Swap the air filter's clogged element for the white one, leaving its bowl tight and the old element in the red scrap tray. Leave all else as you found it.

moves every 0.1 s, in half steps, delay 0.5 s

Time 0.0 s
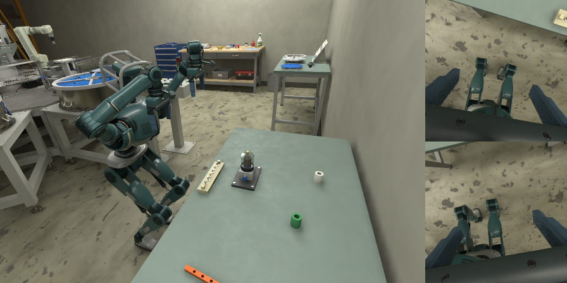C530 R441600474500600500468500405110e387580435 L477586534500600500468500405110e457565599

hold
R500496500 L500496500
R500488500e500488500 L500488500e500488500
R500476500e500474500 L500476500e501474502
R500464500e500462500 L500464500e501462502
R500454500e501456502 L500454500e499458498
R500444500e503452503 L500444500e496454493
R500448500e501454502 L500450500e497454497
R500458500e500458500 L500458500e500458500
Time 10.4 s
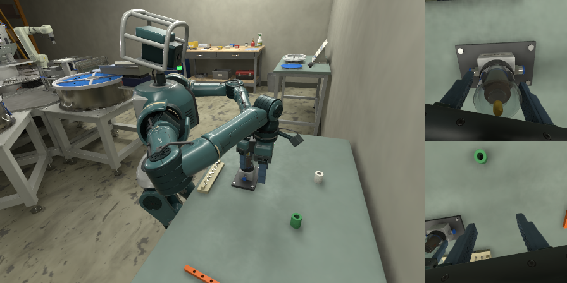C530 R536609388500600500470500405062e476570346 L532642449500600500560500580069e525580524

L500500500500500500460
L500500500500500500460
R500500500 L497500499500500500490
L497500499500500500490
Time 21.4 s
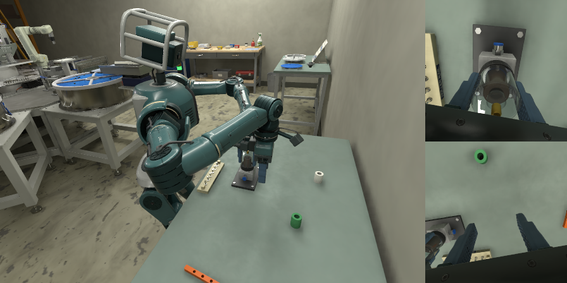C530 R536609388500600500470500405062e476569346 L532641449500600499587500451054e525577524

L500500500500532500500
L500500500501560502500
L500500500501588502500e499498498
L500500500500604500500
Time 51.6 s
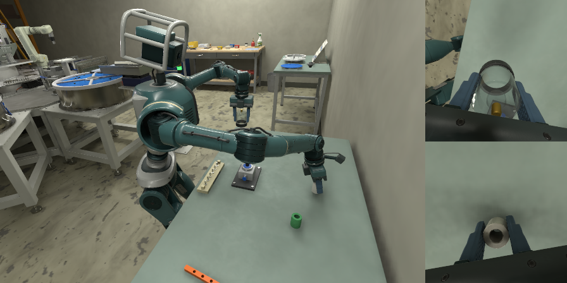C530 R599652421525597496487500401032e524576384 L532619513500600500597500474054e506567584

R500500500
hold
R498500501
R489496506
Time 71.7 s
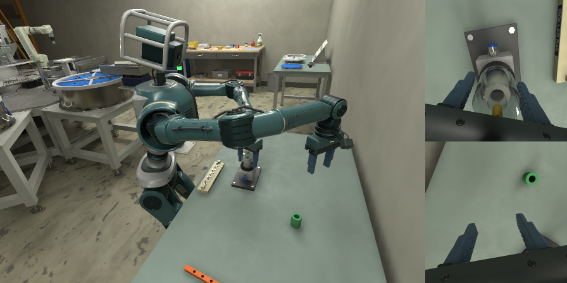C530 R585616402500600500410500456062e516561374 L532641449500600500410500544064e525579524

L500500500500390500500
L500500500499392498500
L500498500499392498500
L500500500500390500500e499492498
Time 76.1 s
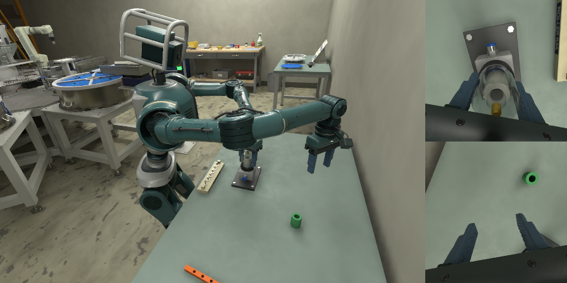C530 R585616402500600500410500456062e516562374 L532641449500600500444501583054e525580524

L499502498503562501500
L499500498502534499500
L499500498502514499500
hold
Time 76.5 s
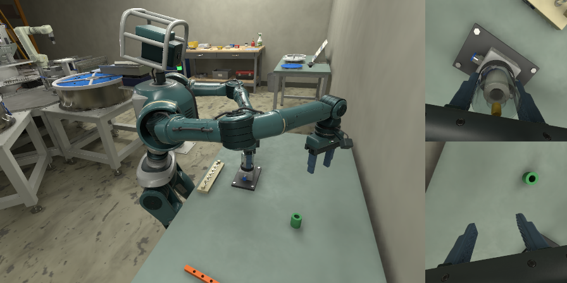C530 R585616402500600500410500456062e516562374 L532641449500600499520501598054e525581524

hold
L499500498502500499514
L499500498502500499510
hold
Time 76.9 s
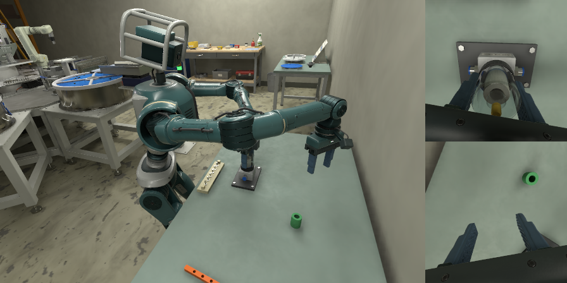C530 R585616402500600500410500456062e516562374 L532641449500600499555501583054e525580524

hold
L501500502500496500500
L501500502500478500500
L500500500500456500500
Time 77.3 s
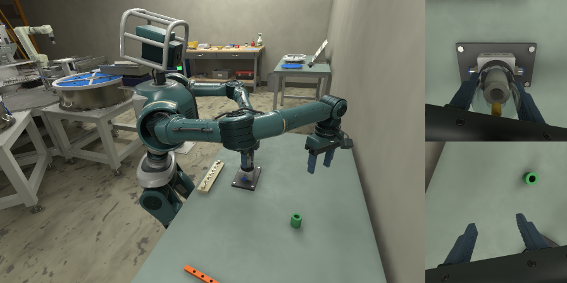C530 R585616402500600500410500456062e516562374 L532641449500600499556501583060e525580524

L500500500500428500500e501498497
L500500500500404500500
L500500500500394500500
L500502500500390500500e502498499
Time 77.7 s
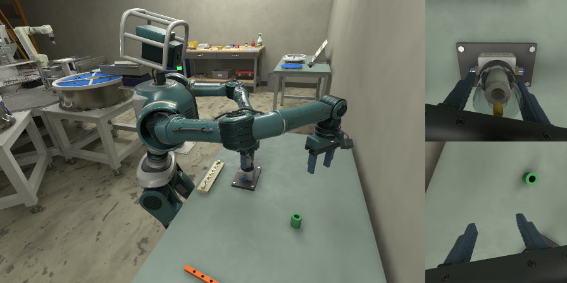C530 R585616402500600500410500456062e516562374 L532641449500600500553500585064e525580524

L502500499500390500500
L500500500499390498500
Re500502500 L500500500500392500500e500496500
L500500500500392500500
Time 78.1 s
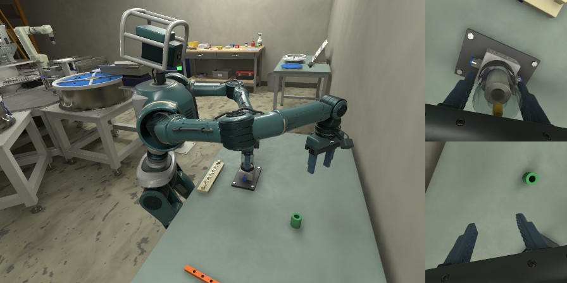C530 R585616402500600500410500456062e516562374 L532641449500600500489500599064e525580524

L500500500500392500500
L498500501500392500500e500498500
L500500500500390500500
L500500500500390500500
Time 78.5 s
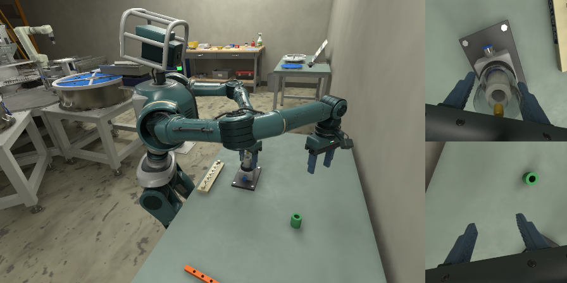C530 R585616402500600500410500456062e516562374 L532642449500600500427500568064e525580524

L500500500500390500500e499496498
L500500500502392499500
L500500500500392500500
L500500500499392498500e500496500
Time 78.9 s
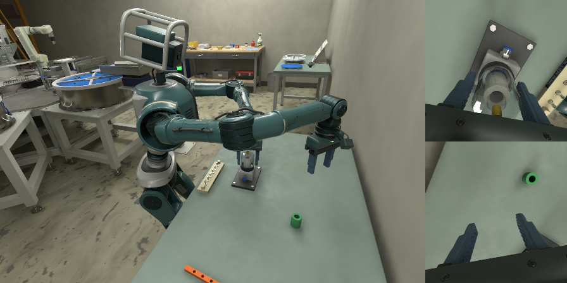C530 R585616402500600500410500456062e516562374 L532641449500600500400500496064e525579524

L500500500499392498500
L500500500500392500500
L500500500500390500500e499494498
L502500499500390500500
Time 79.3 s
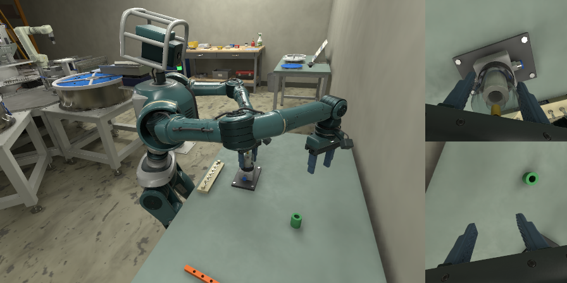C530 R585616402500600500410500456062e516562374 L532641449500600500434500425064e525579524

L500498500500390500500
L500498500500396500500
L500500500499414498500e500496500
L500500500499438498500
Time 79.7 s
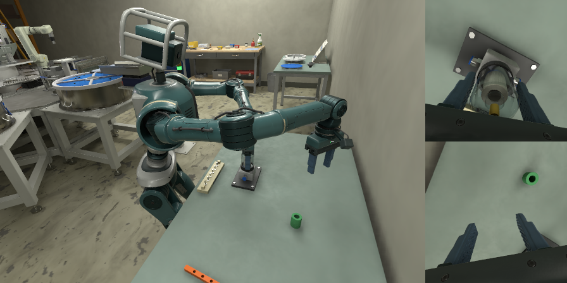C530 R585616402500600500410500456062e516562374 L532641449500600500508500400064e525578524

L498500501500468500500
R500500500
L500500500500498500500
L500500500500500500460
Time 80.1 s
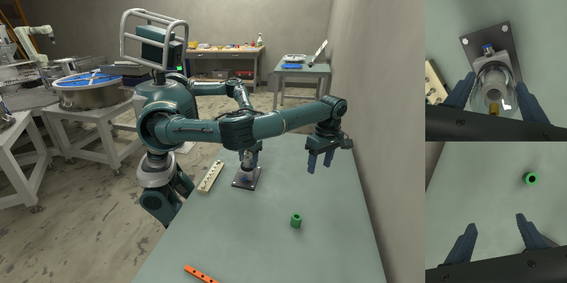C530 R585616402500600500410500456062e516562374 L533641449500600500575500434064e525578524

L500500500500500500460
L500500500500500500460
L504500499500500500460
L502500499500504500490
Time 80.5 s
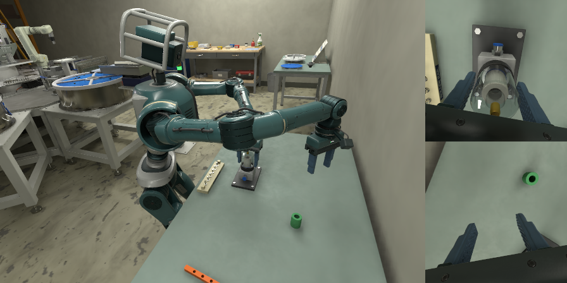C530 R585616402500600500410500456062e516562374 L532641449500600500587500451064e525577524

L502500499500524500490
L502500499500548500490
L504500499500576500500e499496498
L504500499500600500500
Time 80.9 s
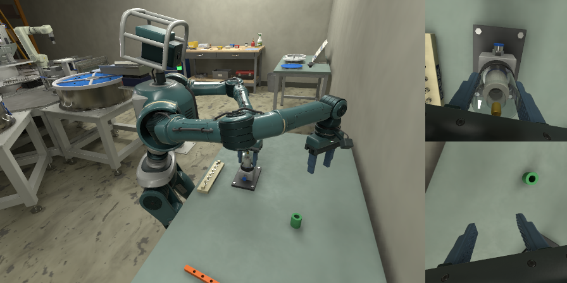C530 R585616402500600500410500456062e516562374 L532641449500600500588500452054e525578524

L504502499500612500500
L504502499501614502500
L504502499501614502500e499500498
L503502497501612502500
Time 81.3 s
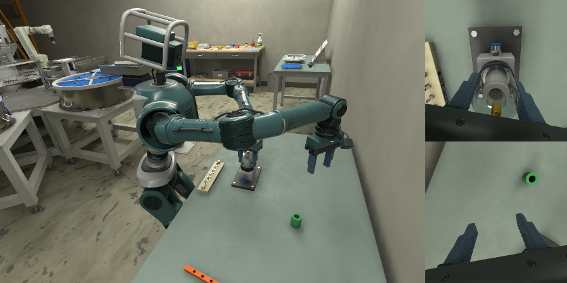C530 R585616402500600500410500456062e516562374 L532641449500600500567500426054e525578524

L503502497501612502500
L503502497501614502500
L503502497501614502500e499498498
L503502497503614501500
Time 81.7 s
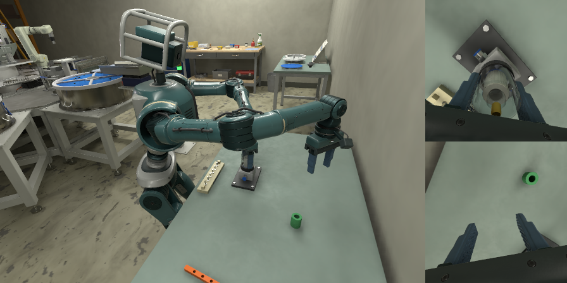C530 R585616402500600500410500456062e516562374 L532641449500600500502500400054e525578524

L503502497503614501500
L503502497503612501500
L503502495503612501500e499502496
L503502495501614502500
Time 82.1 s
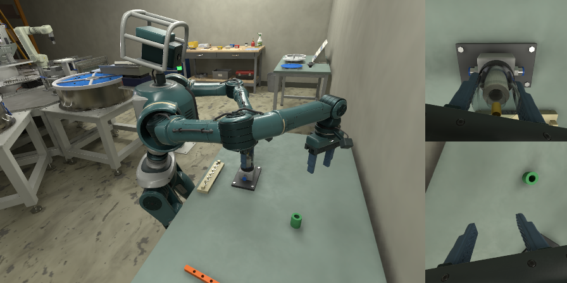C530 R585616402500600500410500456062e516562374 L532642449500600499421500439054e525579524

L501502496501614502500
L501502496502614499500e501500496
L501502496503614501500
L501502496503614501500
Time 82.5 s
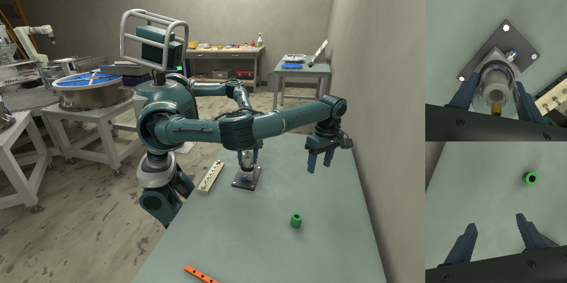C530 R585616402500600500410500456062e516562374 L532642449500600499400500506054e525580524

L501502496503614501500e499498498
L501502497502610499500
L501502497502590499500
L499502498502568499500
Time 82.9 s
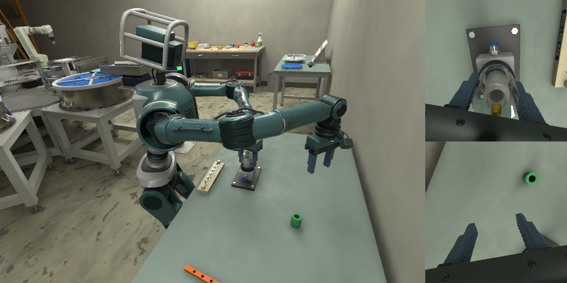C530 R585616402500600500410500456062e516562374 L532642449500600499437501577054e525580524

L499502498502556499500
L499502498502552499500
L499500498503542501500e501494496
L499500498503532501500
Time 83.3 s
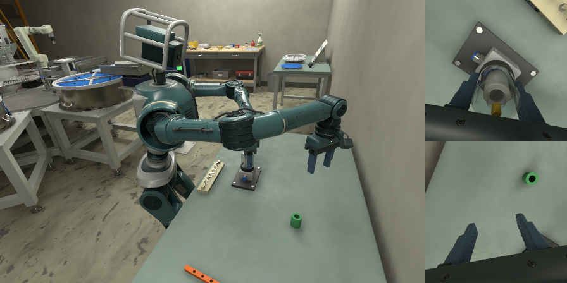C530 R585616402500600500410500456062e516562374 L532642449500600499511501599054e525581524

L501500497500522500500
hold
hold
L498500501502506499518
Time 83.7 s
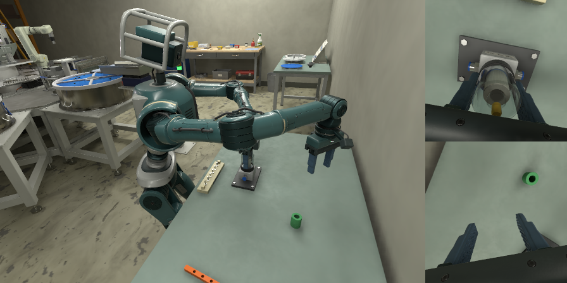C530 R585616402500600500410500456062e516562374 L532642449500600499546500589054e525581524

hold
hold
L500500500500502500500
hold
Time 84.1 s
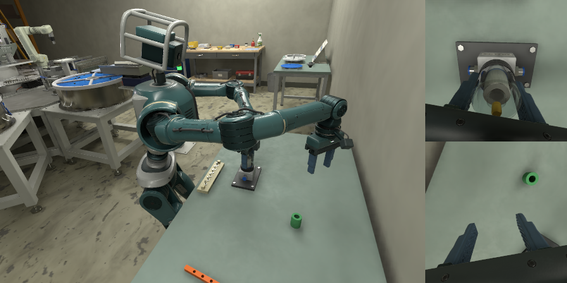C530 R585616402500600500410500456062e516562374 L533642449500600499554501584054e525580524

L500490500
L500478500500500500507
L500456500
L500436500500500500512
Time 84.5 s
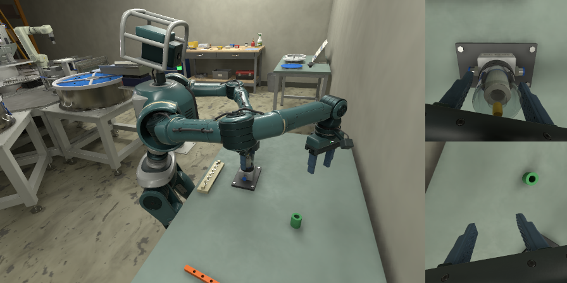C530 R585616402500600500410500456062e516562374 L532642449500600500556500583072e525580524

L501418502
L497412505500500500504e496450501
L483416518e496448514
L467428534
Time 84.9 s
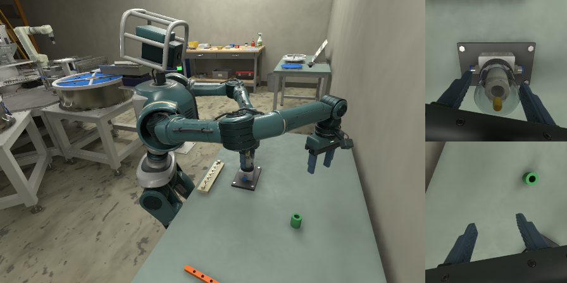C530 R585616402500600500410500456062e516562374 L532635449500600500556500583083e525578524

L454450546
L451470550
L460484540
L474492525
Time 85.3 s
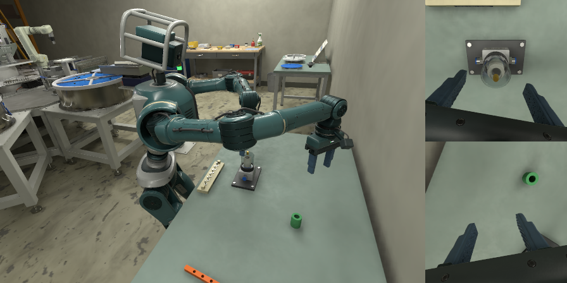C530 R585616402500600500410500456062e516562374 L531619450500600500556500583090e524568526

L489498512
hold
L500500500
hold
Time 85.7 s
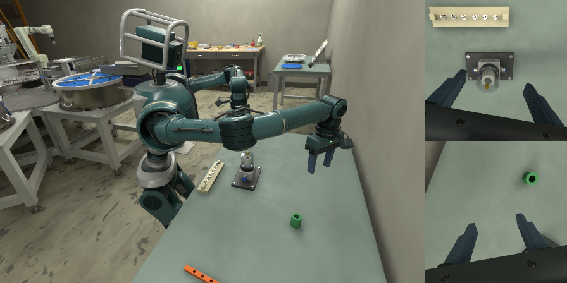C530 R585616402500600500410500456062e516562374 L522611460500600499556500583090e524564535

hold
hold
hold
hold
